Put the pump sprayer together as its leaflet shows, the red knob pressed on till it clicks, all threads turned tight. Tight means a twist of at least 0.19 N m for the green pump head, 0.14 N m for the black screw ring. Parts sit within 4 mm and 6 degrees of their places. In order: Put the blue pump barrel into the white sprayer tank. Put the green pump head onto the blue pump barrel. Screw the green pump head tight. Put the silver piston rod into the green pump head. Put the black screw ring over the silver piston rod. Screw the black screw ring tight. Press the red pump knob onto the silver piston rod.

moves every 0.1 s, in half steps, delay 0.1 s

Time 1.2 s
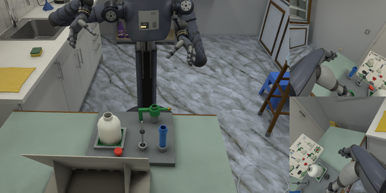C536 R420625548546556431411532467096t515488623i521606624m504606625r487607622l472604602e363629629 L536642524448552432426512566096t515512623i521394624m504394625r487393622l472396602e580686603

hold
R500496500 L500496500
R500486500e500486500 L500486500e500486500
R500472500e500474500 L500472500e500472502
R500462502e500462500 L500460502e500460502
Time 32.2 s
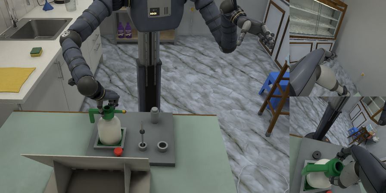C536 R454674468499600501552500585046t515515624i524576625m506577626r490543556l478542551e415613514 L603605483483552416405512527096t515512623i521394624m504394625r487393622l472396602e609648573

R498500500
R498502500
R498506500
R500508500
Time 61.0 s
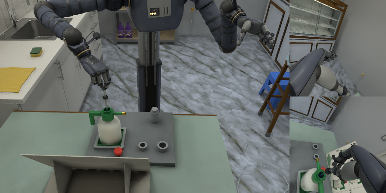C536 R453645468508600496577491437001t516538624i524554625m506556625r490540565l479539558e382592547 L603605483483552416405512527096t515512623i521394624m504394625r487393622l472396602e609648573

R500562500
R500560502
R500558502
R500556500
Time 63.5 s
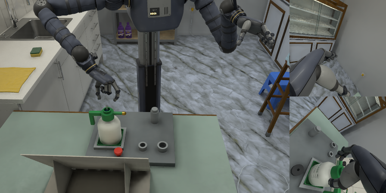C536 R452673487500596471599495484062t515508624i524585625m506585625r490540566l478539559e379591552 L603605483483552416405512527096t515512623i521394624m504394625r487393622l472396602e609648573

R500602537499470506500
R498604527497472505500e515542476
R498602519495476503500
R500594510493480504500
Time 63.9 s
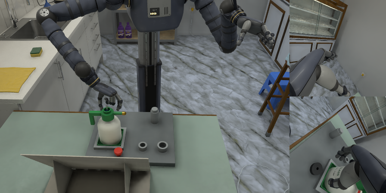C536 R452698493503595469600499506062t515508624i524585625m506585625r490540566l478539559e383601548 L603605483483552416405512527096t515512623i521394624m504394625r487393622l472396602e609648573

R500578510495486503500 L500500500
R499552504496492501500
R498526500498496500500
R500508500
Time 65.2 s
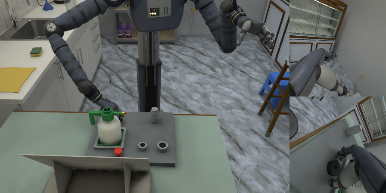C536 R452714494504594467599500512062t515508624i524585625m506585625r490540566l478539559e387614546 L603605483483552416405512527096t515512623i521394624m504394625r487393622l472396602e609648573

hold
hold
Rt500505500i500495500m500496500
Rt500513500i500487500m500488500
Rm500488500
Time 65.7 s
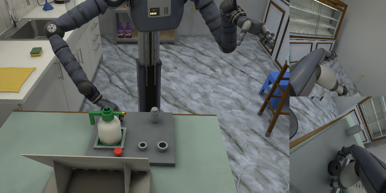C536 R452714494504594467599499512054t515513624i524583625m506581625r490540566l478539559e387614546 L603605483483552416405512527096t515512623i521394624m504394625r487393622l472396602e609648573

R498502500500500502500t500505500i500492500m500494500
Rt500503500i500499500
Rt501510498i499497499m500497498r500501498l501501498
Rt501516497i499494499m500493498r500500497
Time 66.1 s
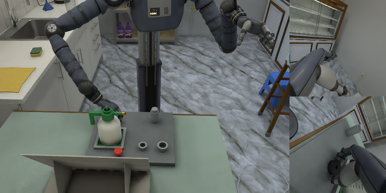C536 R453714494504594468599500512043t515518625i524577625m506576625r490540566l478539559e388614546 L603605483483552416405512527096t515512623i521394624m504394625r487393622l472396602e609648573

Rr500500497l501501497
Rt501515497i500490499m499490498r500500497
Rr500500497l500500498
Rr500500497l500500498
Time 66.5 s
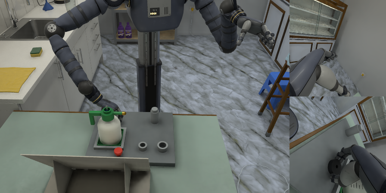C536 R452714494504595468599500512040t515521624i524577625m506575625r490540562l479540556e388614546 L603605483483552416405512527096t515512623i521394624m504394625r487393622l472396602e609648573

Rt500515497m500491498r500500497l500500498
hold
R496498499r500501497l500501498
R498480498
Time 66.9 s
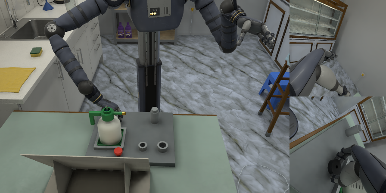C536 R452714494504595468599500512040t515521624i524576625m506575625r490540559l479540554e387614546 L603605483483552416405512527096t515512623i521394624m504394625r487393622l472396602e609648573

R500454500
R500430498500496500500t501516497r500501499l500501498
R500416498502490500500
R503406493502486500500
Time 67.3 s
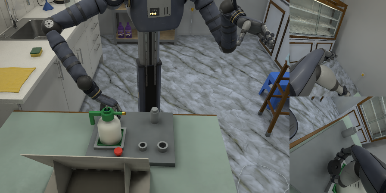C536 R452703494504595468599500514039t515520624i524575625m506574625r490541557l478542552e384605547 L603605483483552416405512527096t515512623i521394624m504394625r487393622l472396602e609648573

R502404489502486502500t501514497i499494499m500493498r499501499
R500404482502484502500t501516497i499493499m500492498
R501404475502482500500
R501408469502480500500r500501500
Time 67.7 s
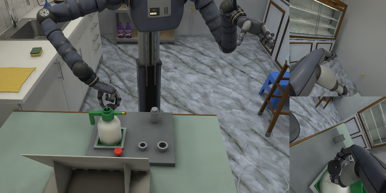C536 R452679490508595470596500527039t515520624i524575625m506574625r490542556l478542551e381597549 L603605483483552416405512527096t515512623i521394624m504394625r487393622l472396602e609648573

R502412463502478500500e506486480
R503418448502472500500e515502466
R504430436500468500500
R503456428500460500500
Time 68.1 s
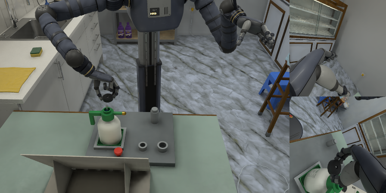C536 R453662480514595472589500546039t515520624i524575625m506574625r490543556l478542551e384597542 L603605483483552416405512527096t515512623i521394624m504394625r487393622l472396602e609648573

R502478426500456498500
R503500446500460498500
R502514471498470500500
R500514492498484500500
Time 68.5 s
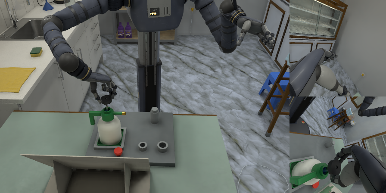C536 R454660468522595477573499568039t515520624i524575625m506574625r490543556l478542551e394604529 L603605483483552416405512527096t515512623i521394624m504394625r487393622l472396602e609648573

R500504500t501514497i499494499m500493498
R498500502t501511498i499495500m500494499
hold
hold
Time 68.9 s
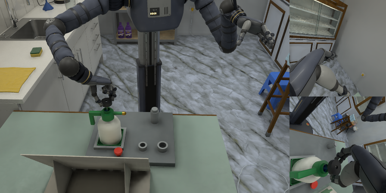C536 R454661468523595477570500571040t515520624i524576625m506574625r490543556l478542551e395605528 L603605483483552416405512527096t515512623i521394624m504394625r487393622l472396602e609648573

hold
hold
R500500500
hold
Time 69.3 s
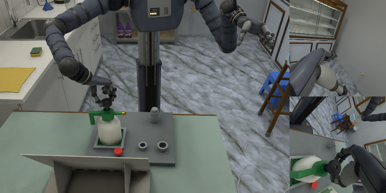C536 R454661468523595477570500571040t515520624i524576626m506575625r490543556l478542551e395605528 L603605483483552416405512527096t515512623i521394624m504394625r487393622l472396602e609648573

hold
hold
R498514498500500502500
R498526498501500504500
R498530500
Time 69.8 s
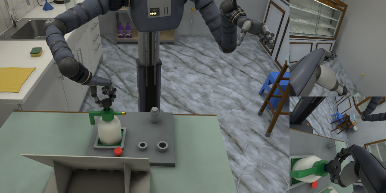C536 R453664467522595478570500571040t515520624i524576626m506575625r490543556l478542551e396606528 L603605483483552416405512527096t515512623i521394624m504394625r487393622l472396602e609648573

R500526500
R500524500
R500520500
R498512500
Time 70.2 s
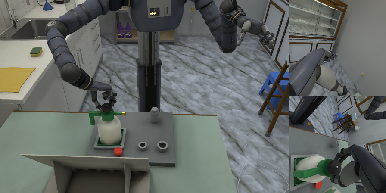C536 R453669467522595478570501571040t515520624i524576626m506575625r490543556l478542551e397608528 L603605483483552416405512527096t515512623i521394624m504394625r487393622l472396602e609648573

hold
Rt500512498i499493499m500493498
R500502500t500514497m500492497
R500502500500506500500m500492498
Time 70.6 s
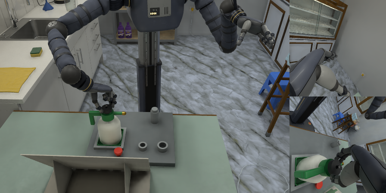C536 R453669468522595478570501571040t515520624i523576626m506574625r490543556l478542551e397608528 L603605483483552416405512527096t515512623i521394624m504394625r487393622l472396602e609648573

R500502502500544500500t501515497i499492499m500492498
R502502502500584500500t502517496i499491498m500491497e449472556
R503502503500596500500
R502504502500592500500
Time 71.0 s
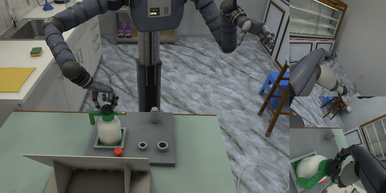C536 R453669468508595470596501529039t514521624i523575625m506574625r490543556l478542551e389603537 L603605483483552416405512527096t515512623i521394624m504394625r487393622l472396602e609648573

R502502500500580500500t502518496
R502502500498568498500t502519496i499490499m500490498
R502502500498560498500i499490498
R502502500500558498500m500489497
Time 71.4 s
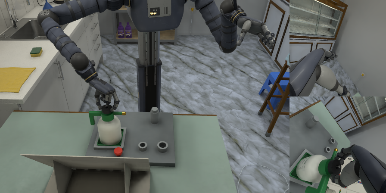C536 R453669468492595470597501477039t514521624i524575625m506574625r490543556l478542551e384598543 L603605483483552416405512527096t515512623i521394624m504394625r487393622l472396602e609648573

R502502500500558500500
R504502499500558500500e501518504
R504502499500560500500
R502502498500564500500t503518496i499491499m500490498
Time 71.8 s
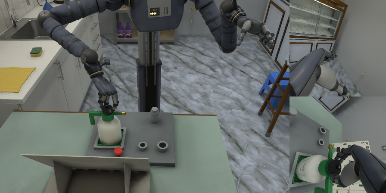C536 R454669468480595477578501438039t513521624i524575625m506574625r490543556l478542551e385601543 L603605483483552416405512527096t515512623i521394624m504394625r487393622l472396602e609648573

R503502497498580500500
R503502495498596500500
R503502493500604500500
R501502494500608500500t503517496i499492498m500491497
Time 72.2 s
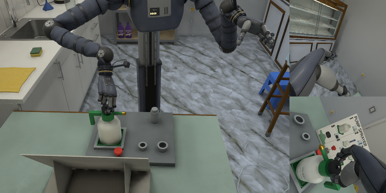C536 R454669468470595497513501401039t514521624i524575625m506574625r490543556l478542551e393614536 L603605483483552416405512527096t515512623i521394624m504394625r487393622l472396602e609648573

R501502494500608502500t503516497
R499502494500604502500i499493499m500492498
R499502496500586502500t503517496i499493499e576538457
R499502496500566502500t503519496i499492499
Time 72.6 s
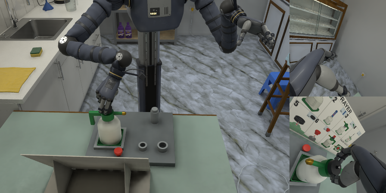C536 R454670468474595517446500416039t514520624i524575625m507574625r490543556l478542551e410626526 L603605483483552416405512527096t515512623i521394624m504394625r487393622l472396602e609648573

R502502498502556502500e535474453
R500502498502550500500t502514497i499494499m500493498e516432441
R498502498500530502500t501504499i500498499m500497499e506446462
Rt500499500i500501500m500501500
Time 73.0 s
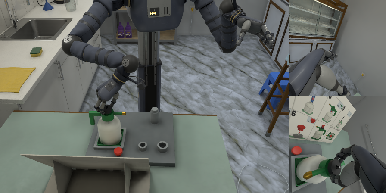C536 R454670467480595523425500434040t514520624i524575625m507574625r490543556l478542551e415618516 L603605483483552416405512527096t515512623i521394624m504394625r487393622l472396602e609648573

Rt501498500i500502500m500502500
R500500500502492498500t501497500i500503500m500503500
R498500502499456494500t501496500i500504500m500504500
R499500504494416493500t500494500i500506500m500506500r500498503l500498504
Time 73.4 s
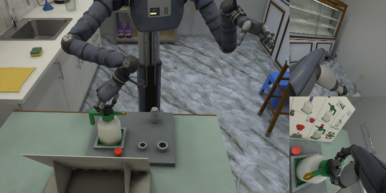C536 R454670467478595520434501425047t514516624i524578625m506578625r490543556l478542551e412617518 L603605483483552416405512527096t515512623i521394624m504394625r487393622l472396602e609648573

R499498506494396491500t500495500i500503500m500504500r500497504l500499503e412452554
R498498509498392490500r500499505l501498506
R495498507499392488500r500499503l501500503
R497500505501394487500l500500503
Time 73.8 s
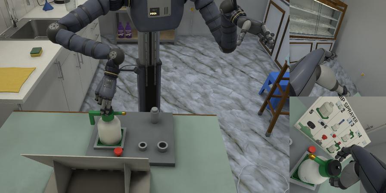C536 R454670468477597500507502400055t514512624i524582625m506582625r490541561l478540556e393606531 L603605483483552416405512527096t515512623i521394624m504394625r487393622l472396602e609648573

R498498502502406489500r500500502l500500502
R498498500502422491500r500500502e468454534
R498498498502430491500r500500502
R498498498505436493500r500500502l501500501
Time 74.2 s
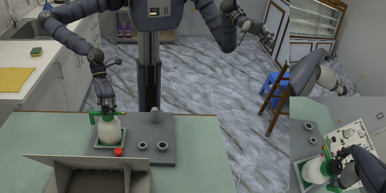C536 R454670468486599490564502423055t514512624i524582625m506582625r490540563l478540558e386597539 L603605483483552416405512527096t515512623i521394624m504394625r487393622l472396602e609648573

R496498499505440495500r500500502
R497498497503444495500r500500502
R497500497503444495500l500499501
R498500498505438497500
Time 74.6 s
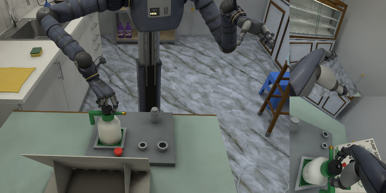C536 R453670468494599489593501462055t514512624i524582625m506582625r490540566l479539559e386596539 L603605483483552416405512527096t515512623i521394624m504394625r487393622l472396602e609648573

R500500498507432496500
R502500498507428496500
R502500498508414498500
R502500498511400502500
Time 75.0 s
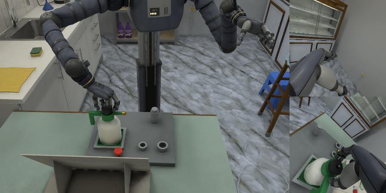C536 R453670468500600493599500512055t514512624i524582625m506582625r490540566l479539560e392601530 L603605483483552416405512527096t515512623i521394624m504394625r487393622l472396602e609648573

R503500497511394504500
R503500497510400506500t501505500i499496500m500496500
R502500498505436505500t501507500i499493500m500492500
R500500500501476504500t501508500i499497500m500497500r500500499l500500499
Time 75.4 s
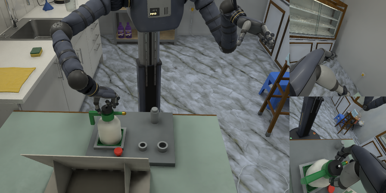C536 R454670467501600500571499571048t515515624i524578625m506578625r490540566l479539560e408605516 L603605483483552416405512527096t515512623i521394624m504394625r487393622l472396602e609648573

Rt500502500i500498500m500498500r500500501l501500500
Rt500498500i500496500m500495500
Rt500498500m500495500r500500501
Ri500496500m500501500
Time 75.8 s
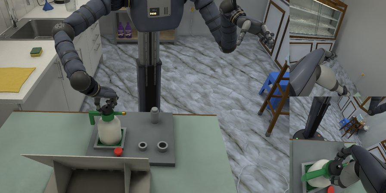C536 R453670468500600500569500572043t515516624i523574625m506574625r490540567l479539560e408605516 L602605483483552416405512527096t515512623i521394624m504394625r487393622l472396602e609648573

Rt500507500i500498500m500497499r500500499
Rt501517498i499494499m500493498r500500497l500500498
Rt502526494i499489497m499488496l500500497
Rt502525494i499488497m499488496r500500497
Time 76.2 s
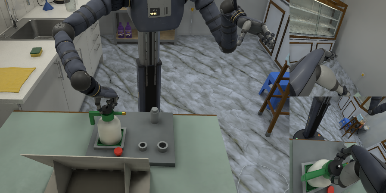C536 R453670467500600500570500572040t515519624i523574625m506574625r490540564l479539558e408605516 L603605483483552416405512527096t515512623i521394624m504394625r487393622l472396602e609648573

Rt502525494i499486497m499485496r500500497l501500497
R500498500500508500500r500500497
R500500500500544500500t501521495i499488498m500487497r500500497l501501498e468490523
R500500500500584500500t500516497i499491499m500491498r500500497l500500498
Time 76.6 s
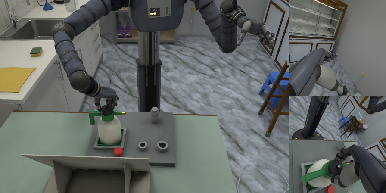C536 R454670467500600500579500562039t515519624i524573625m506573625r490540561l479539555e405604518 L603605483483552416405512527096t515512623i521394624m504394625r487393622l472396602e609648573

R498500500500604500500l500500498
R498500500500606498500t500516497i499492499r500501497l500500498
R498502500500600498500l500501498
R498502500500594500500t502518496i499491498m500490497
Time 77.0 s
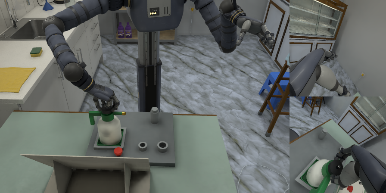C536 R453670467500600500599500490039t514519624i524573625m506574625r490541558l479540552e391601532 L603605483483552416405512527096t515512623i521394624m504394625r487393622l472396602e609648573

R498502498498582500500r499501499l500501499e466466540
R498502498498570500500t502517496l500501499
R498500500500562500500
R498502500500560500500t501513498i498494499m500493498r500501499l500501499
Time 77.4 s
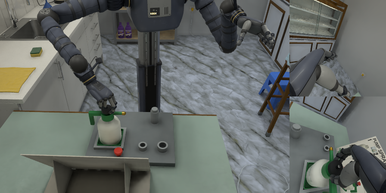C536 R453671468500600500579501439039t515519624i524573625m506573625r490541557l478541551e386596538 L603605483483552416405512527096t515512623i521394624m504394625r487393622l472396602e609648573

R498500500500560500500t501515498i498493499m500492498
R500500500500562500500t501514498m500493498r500502499
R500502500500562500500t501515497
R500502500500568500500
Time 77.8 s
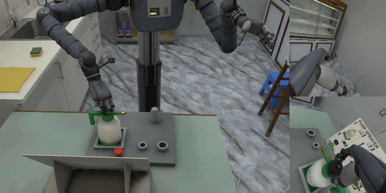C536 R454671468500600500545500410040t515518624i523573625m507573625r490543556l478542550e385596540 L603605483483552416405512527096t515512623i521394624m504394625r487393622l472396602e609648573

R498502500500580500500t501516497i499492498m499491498
R500500500500590500500t501518496i499490498m499490497
R500500500500598500500t502520496i499489498m500489497
R500502500500604500500t502521496m500489497
